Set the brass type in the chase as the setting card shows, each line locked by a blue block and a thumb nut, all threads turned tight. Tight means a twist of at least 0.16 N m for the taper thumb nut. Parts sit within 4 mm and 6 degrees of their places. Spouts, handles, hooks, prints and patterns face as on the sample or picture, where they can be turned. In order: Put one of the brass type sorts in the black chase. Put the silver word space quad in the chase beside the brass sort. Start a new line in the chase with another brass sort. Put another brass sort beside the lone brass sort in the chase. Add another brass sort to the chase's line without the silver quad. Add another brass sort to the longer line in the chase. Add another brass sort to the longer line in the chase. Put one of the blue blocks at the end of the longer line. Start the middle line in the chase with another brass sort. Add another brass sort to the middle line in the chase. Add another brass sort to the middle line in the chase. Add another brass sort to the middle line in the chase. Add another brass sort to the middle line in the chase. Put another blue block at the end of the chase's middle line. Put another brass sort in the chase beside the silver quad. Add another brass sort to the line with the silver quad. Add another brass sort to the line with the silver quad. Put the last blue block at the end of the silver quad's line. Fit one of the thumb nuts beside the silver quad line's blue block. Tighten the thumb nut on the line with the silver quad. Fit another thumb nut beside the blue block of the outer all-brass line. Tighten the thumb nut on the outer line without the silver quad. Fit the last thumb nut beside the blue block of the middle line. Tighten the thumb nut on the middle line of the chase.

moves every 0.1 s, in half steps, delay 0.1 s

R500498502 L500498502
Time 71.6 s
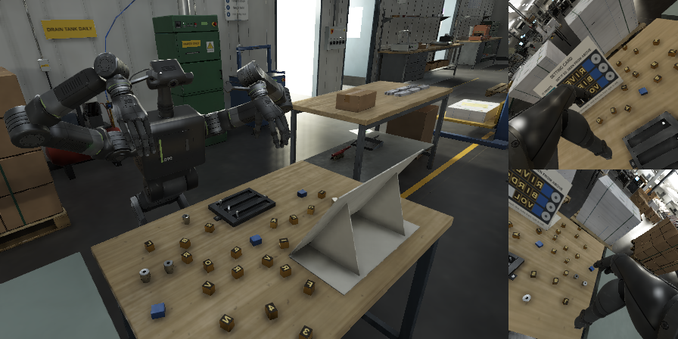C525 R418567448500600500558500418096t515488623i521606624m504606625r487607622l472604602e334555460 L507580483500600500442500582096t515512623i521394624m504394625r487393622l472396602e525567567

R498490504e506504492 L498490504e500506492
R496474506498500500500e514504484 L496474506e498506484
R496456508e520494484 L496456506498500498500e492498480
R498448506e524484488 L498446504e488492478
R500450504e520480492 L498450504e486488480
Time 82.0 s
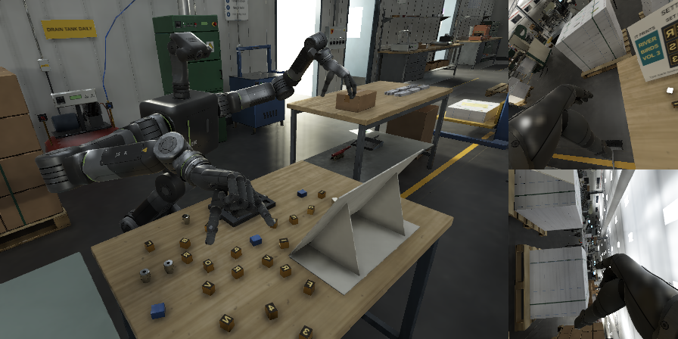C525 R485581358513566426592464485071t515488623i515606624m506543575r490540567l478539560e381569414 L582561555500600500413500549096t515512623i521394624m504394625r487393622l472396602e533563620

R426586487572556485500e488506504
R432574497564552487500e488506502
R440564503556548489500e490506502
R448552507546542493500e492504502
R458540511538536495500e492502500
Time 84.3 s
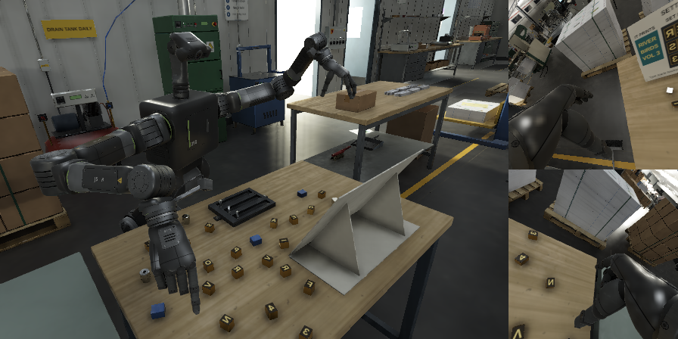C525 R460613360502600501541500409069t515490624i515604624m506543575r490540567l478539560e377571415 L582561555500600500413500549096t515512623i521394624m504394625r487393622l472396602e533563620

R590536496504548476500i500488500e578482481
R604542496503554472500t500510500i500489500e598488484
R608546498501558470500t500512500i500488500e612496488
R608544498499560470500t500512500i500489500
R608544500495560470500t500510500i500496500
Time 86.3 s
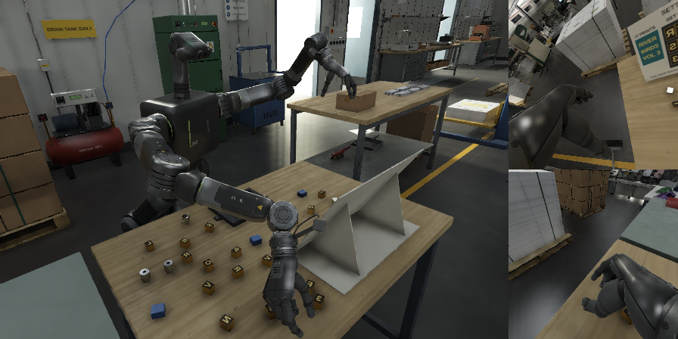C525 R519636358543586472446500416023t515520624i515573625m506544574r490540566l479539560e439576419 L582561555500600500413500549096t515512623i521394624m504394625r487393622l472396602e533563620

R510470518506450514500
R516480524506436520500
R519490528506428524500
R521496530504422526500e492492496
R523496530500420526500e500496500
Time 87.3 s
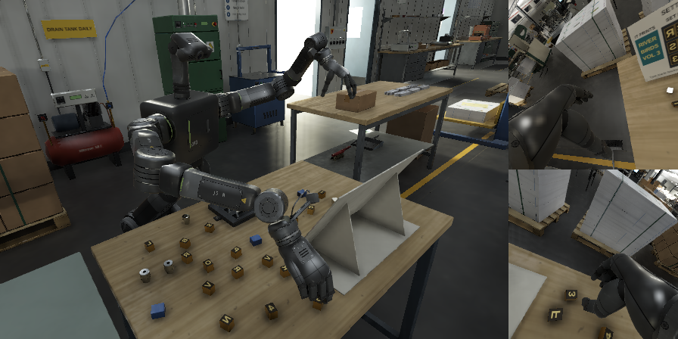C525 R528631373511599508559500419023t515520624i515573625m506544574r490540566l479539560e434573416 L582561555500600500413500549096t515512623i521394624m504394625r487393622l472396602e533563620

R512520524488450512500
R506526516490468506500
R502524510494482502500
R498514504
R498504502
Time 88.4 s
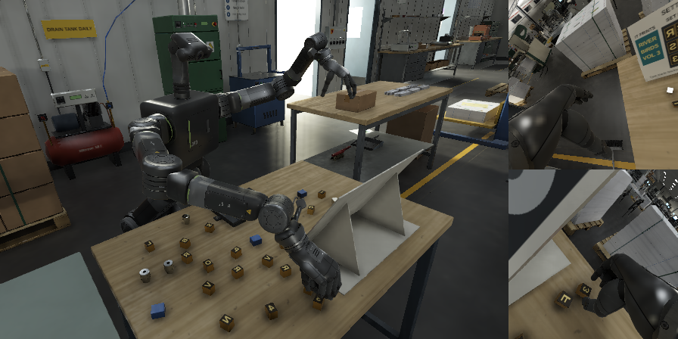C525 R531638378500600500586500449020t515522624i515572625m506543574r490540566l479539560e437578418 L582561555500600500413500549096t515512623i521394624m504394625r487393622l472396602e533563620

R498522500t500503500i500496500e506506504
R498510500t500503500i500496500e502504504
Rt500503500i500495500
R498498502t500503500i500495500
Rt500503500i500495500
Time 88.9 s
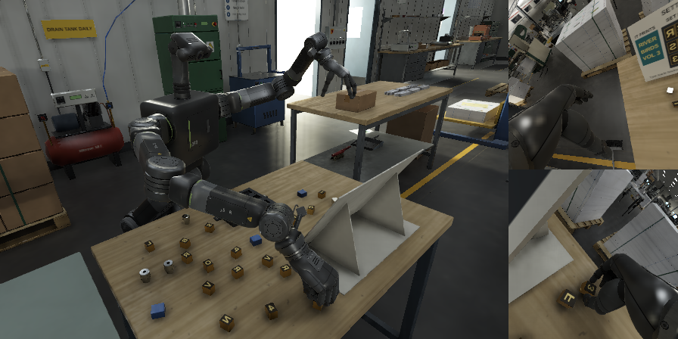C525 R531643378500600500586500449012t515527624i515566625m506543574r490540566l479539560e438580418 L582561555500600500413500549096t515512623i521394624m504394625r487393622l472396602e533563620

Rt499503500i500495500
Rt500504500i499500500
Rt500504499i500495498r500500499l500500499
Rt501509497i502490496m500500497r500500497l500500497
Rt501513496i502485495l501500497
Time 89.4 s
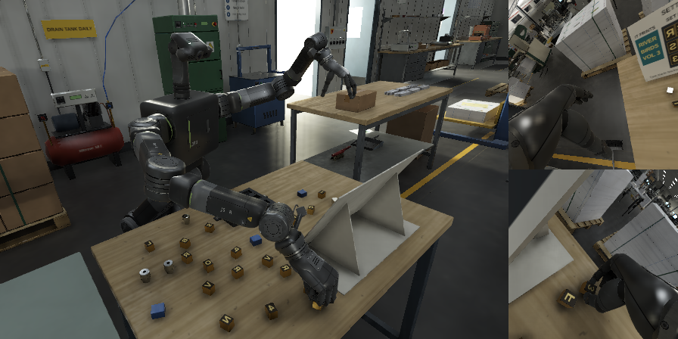C525 R531643378500600500586500449008t515530624i515562626m506544574r490540566l479539560e438580418 L582561555500600500413500549096t515512623i521394624m504394625r487393622l472396602e533563620

Ri502487496m500500497r500500497
R498490500m500500497r500500497l501501497
R498476500m500500497r500500497
R494460506500502498500m500500497r500500497l500500498
R484446518500506498500m500500497r500500497l500500498
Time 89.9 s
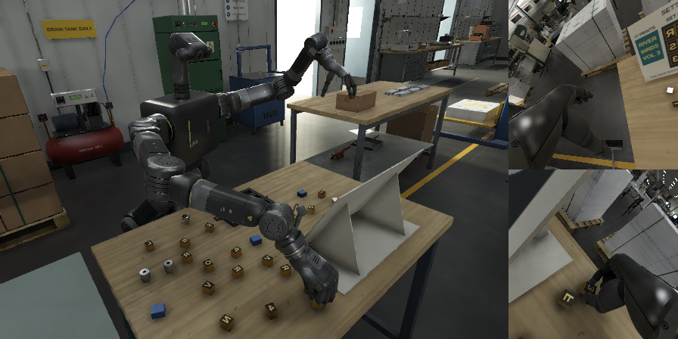C525 R531642377500600500586500449007t515530624i516560625m506544570r490540561l479540555e438579418 L582561555500600500413500549096t515512623i521394624m504394625r487393622l472396602e533563620

R469444533502512498500
R457452555504518498500t502514496m500500497r500501498l500501498
R449470577506524498500
R444486597506526498500m500500497r500501498l500501498e442472487
R448496609506526496500
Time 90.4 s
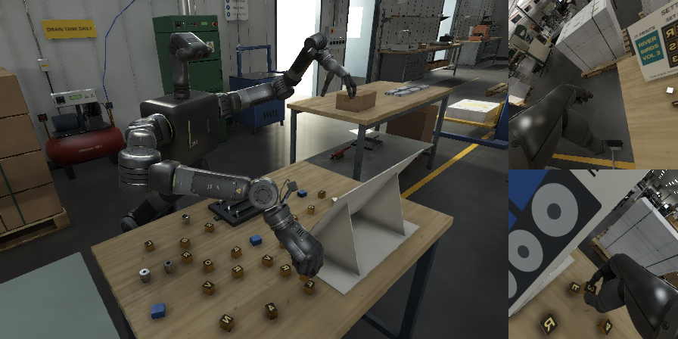C525 R522630389502600502578500438007t515530624i516560625m507544565r490540558l479540552e424571413 L582561555500600500413500549096t515512623i521394624m504394625r487393622l472396602e533563620

R458498617504524496500
R466500621504522498500m500501499r499502499l500501500
R476498624504520498500
R484498626502518500500e542494509
R490498628502516500500e560486515
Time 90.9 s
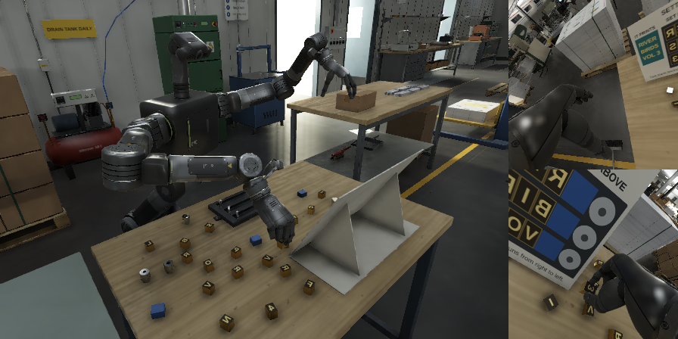C525 R512630420507600505563499422007t515531624i516560625m507545563r490542556l478542551e418568412 L582561555500600500413500549096t515512623i521394624m504394625r487393622l472396602e533563620

R496498628502516502500
R502498626500514502500
R504500626500514502500
R508498626500516502500e609498556
R510500624500516504500e613496572
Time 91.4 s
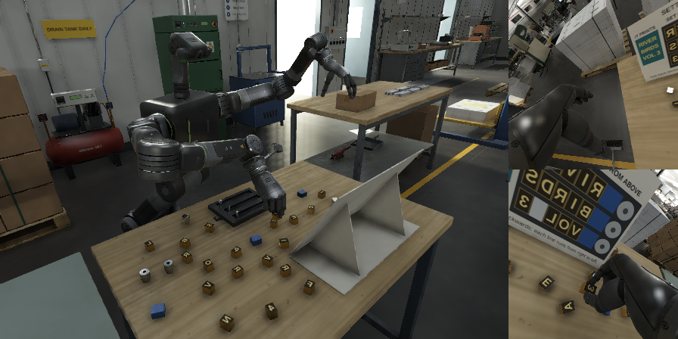C525 R512630454508600504551499414007t515531624i516560625m507545563r490542556l478542551e439567419 L582561555500600500413500549096t515512623i521394624m504394625r487393622l472396602e533563620

R514498624500516504500e609500582
R514498624500518504500e606488600
R514498622498520504500e598484610
R514496620498522504500e584486616
R514498620500524506500e574502621
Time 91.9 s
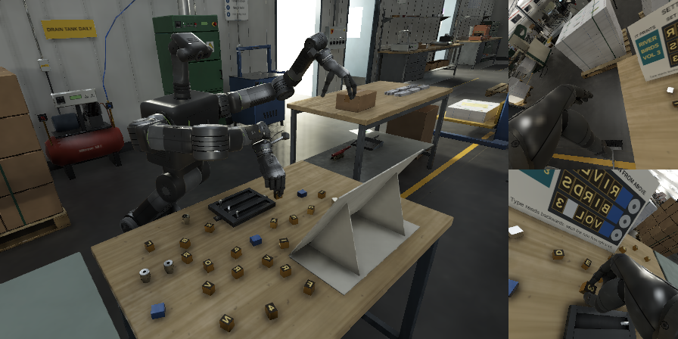C525 R516630487505600501536500407007t515531624i516560625m507545563r490542556l478542551e468564443 L582561555500600500413500549096t515512623i521394624m504394625r487393622l472396602e533563620

R514504608500522504500e558532609
R510516590500520504500e542552591
R505524562500516504500
R501526534500508502500
R500520514500504500500
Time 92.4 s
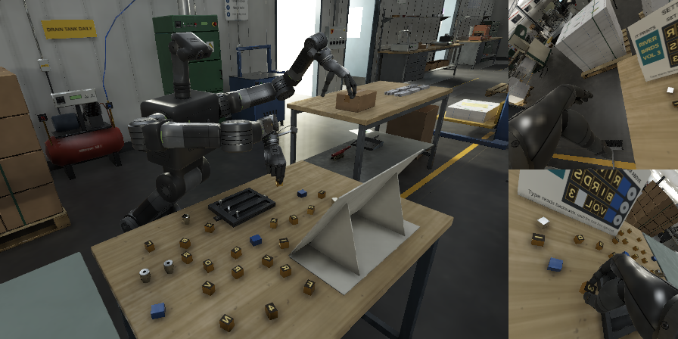C525 R519633514500600500517500401007t515531624i516560625m507545563r490542556l478542551e482572469 L582561555500600500413500549096t515512623i521394624m504394625r487393622l472396602e533563620

R498508504
hold
hold
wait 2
R496498498
hold
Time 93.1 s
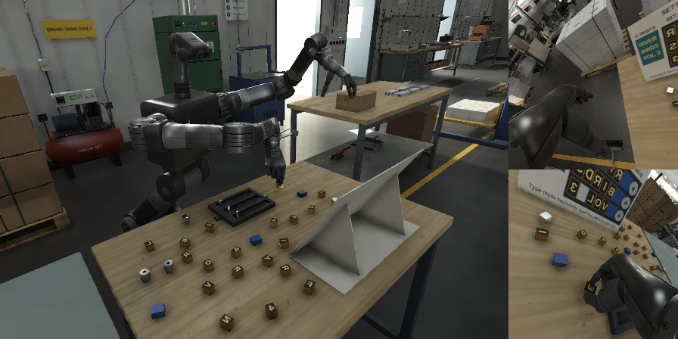C525 R520636515500600500515500401007t515531624i516560625m507545563r490542556l478542551e483574471 L582561555500600500413500549096t515512623i521394624m504394625r487393622l472396602e533563620

hold
R498498498
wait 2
R500508502
R502518502500500498500e502524508
R500522502e502534506
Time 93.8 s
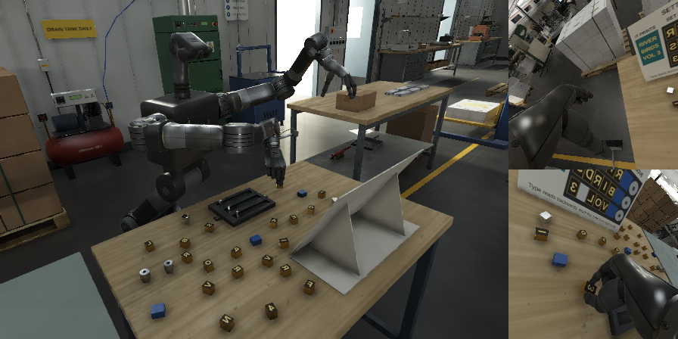C525 R520637515500600500515500401007t516531624i516560625m507545563r490542556l478542551e483574472 L582561555500600500413500549096t515512623i521394624m504394625r487393622l472396602e533563620

R498520500e500530504
R498516500e500520504
R498510500e500512504
R496508500e500514504
Re500514502
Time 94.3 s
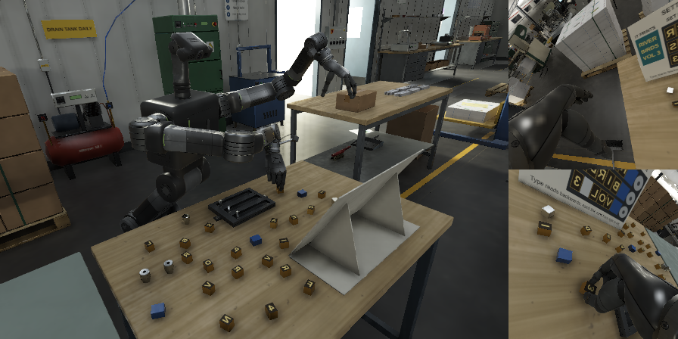C525 R520643516501600500515500401007t515531624i516560625m507545563r490542556l478542551e483582472 L582561555500600500413500549096t515512623i521394624m504394625r487393622l472396602e533563620

R498500498
hold
hold
hold
Rt501507498i501494498
R496496500t501500500i500499500
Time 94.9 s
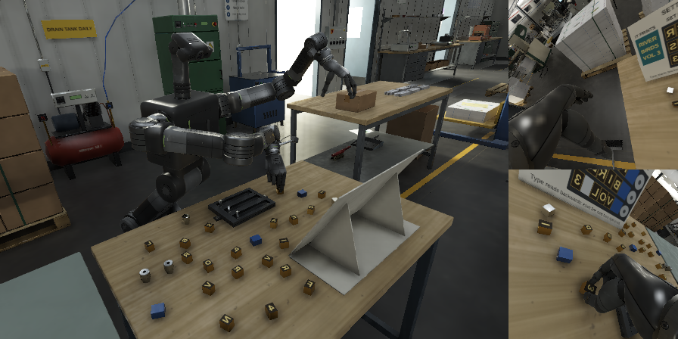C525 R520644516501600500515500401007t515531624i516560625m507545563r490542556l478542551e483583472 L582561555500600500413500549096t515512623i521394624m504394625r487393622l472396602e533563620

Rt500499500i500501500
R498496500t500498500i500501500
Rt500498500i500502500
R498494498t500498500i500503500
R498486498t500492500i500509500m500498503r500500503l501498502
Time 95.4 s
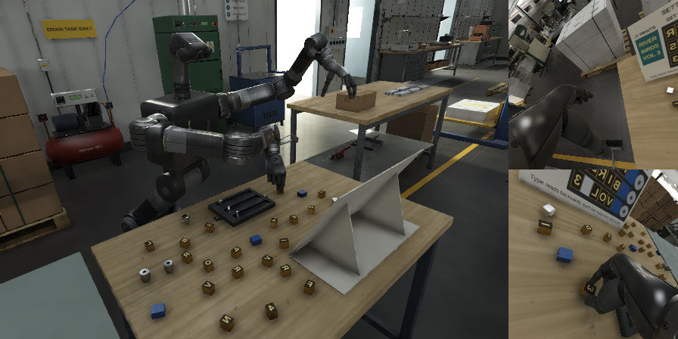C525 R520643516501600500515500401011t516528624i515563625m507545563r490542556l478542551e483583472 L582561555500600500413500549096t515512623i521394624m504394625r487393622l472396602e533563620

R498474500t499493500i499510500m500498505r500499504l500499503
R496460500498496500500m500499509r500497504l500498505
R496450500498488500500i500503500m500500506r500499505e500460496
R498454500500474500500t500499500m500501505e496456484
R498466498502460500500r500500504l501500502e492462474
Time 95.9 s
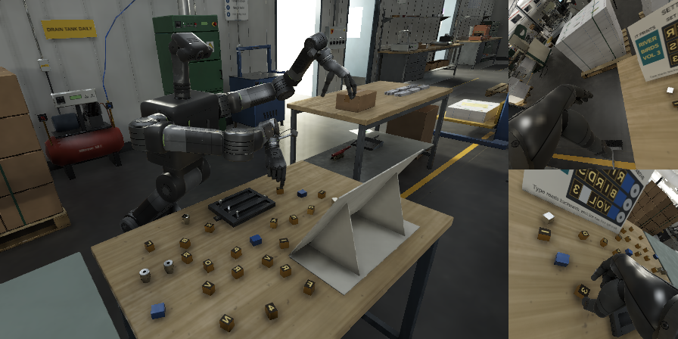C525 R520634516501600499522499402023t515521624i515573625m507543572r490540562l478539556e482575470 L582561555500600500413500549096t515512623i521394624m504394625r487393622l472396602e533563620

R498482498500444500500m500500502r500500502
R498492500500430500500r500500502l501500502
R496498500500424500500e479490446
R496498500500422500500r500500501
R498498500500422500500l500500501e469502435
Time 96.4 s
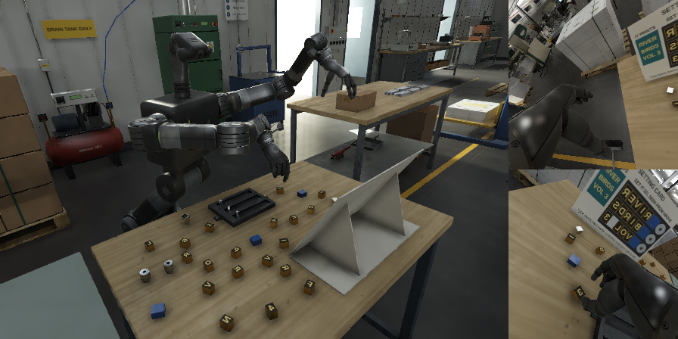C525 R520631516500600500572499431023t515520624i515573625m507543574r490541565l479539559e478570457 L582561555500600500413500549096t515512623i521394624m504394625r487393622l472396602e533563620

R498496500500420500500
R496498500502422500500
R496500500502426500500
R498510498500438500500
R498520500500452500500e477506468
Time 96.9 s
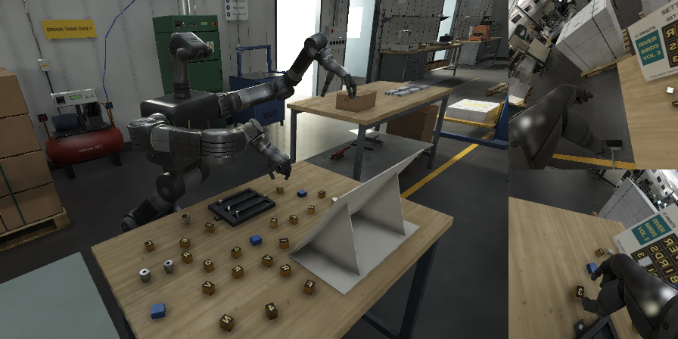C525 R520631516500600500599500489023t515520624i515573625m507543574r490540566l478539559e469570444 L582561555500600500413500549096t515512623i521394624m504394625r487393622l472396602e533563620

R498524500500468500500
R498522500500484500500
R496514500502494500500
R496504498
hold
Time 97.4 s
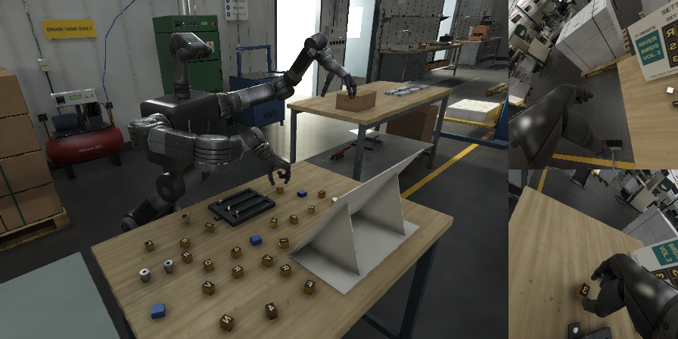C525 R520637516500600500599500516023t515520624i515573625m507543574r490540566l478539560e466573439 L582561555500600500413500549096t515512623i521394624m504394625r487393622l472396602e533563620

hold
R500512500498504500500t500502500i500497500
R500526498t500505500i500495500
R500530498i500495500
R498524498500502500500t500504500i500495500
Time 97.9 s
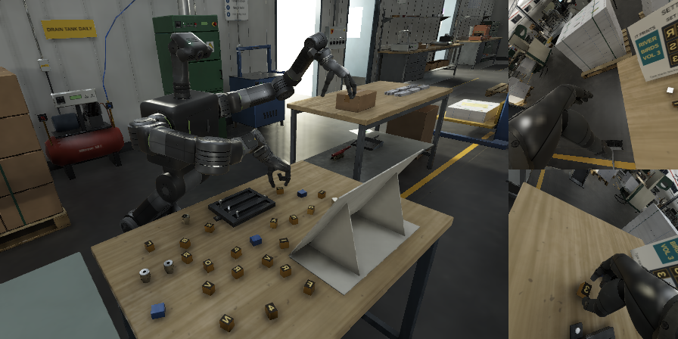C525 R520640516500600500599500514020t515522624i515571625m507543574r490540566l478539560e467575440 L582561555500600500413500549096t515512623i521394624m504394625r487393622l472396602e533563620

R496512500t500504500i500495500
R496502500i500495500
Rt500504500i500499500
R498498500t500502499i500497499
Rt500507498i501492497m500500499r500500499l501500499
Rt501512497i502486496m500500497r500500497l501500497
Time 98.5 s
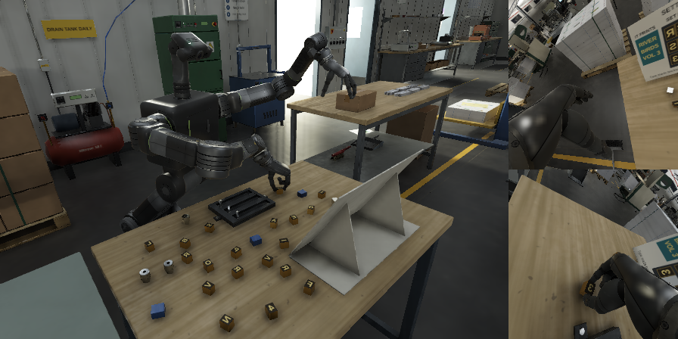C525 R520643516500600499599500513012t515527624i515565625m507543574r490540566l478539559e467578440 L582561555500600500413500549096t515512623i521394624m504394625r487393622l472396602e533563620

Rt501514496i502486496
Rm500500497r500500497l501500497
R498496500m500500497r500500497l501500498
R498484500t501513497m500500497l500500498
R496470498m500500497r500500497l500500498e500478500
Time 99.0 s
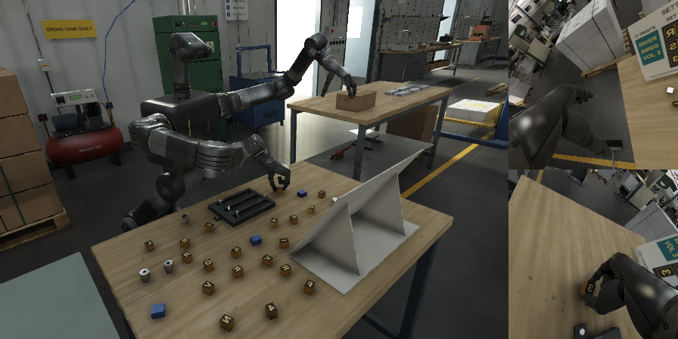C525 R520644516500600499599500513010t515528624i515564625m507543570r490540562l479539556e467578440 L582561555500600500413500549096t515512623i521394624m504394625r487393622l472396602e533563620

R490456498500508498500e500470500
R480448498500516498500m500500497r500501497l500501498e500470500
R462452497500532500500e506474508
R446464493500546500500m500500497r500501498l500501498e512482516
R430480493500560500500e521494528
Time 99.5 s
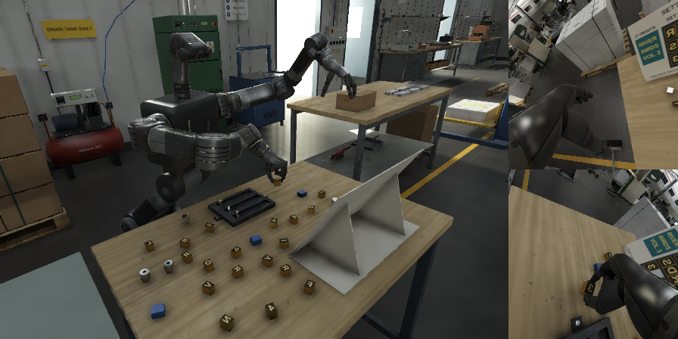C525 R516633515501600500600499500011t515528624i515564625m507544565r490541558l479540553e467571440 L582561555500600500413500549096t515512623i521394624m504394625r487393622l472396602e533563620

R420492493500572500500e531508541
R416498492500576500500m500501499r500501499l500501499e535500551
R418500493500574502500e535474561
R430502493498562502500e531456561
R444506493498548500500r499501499e523462550
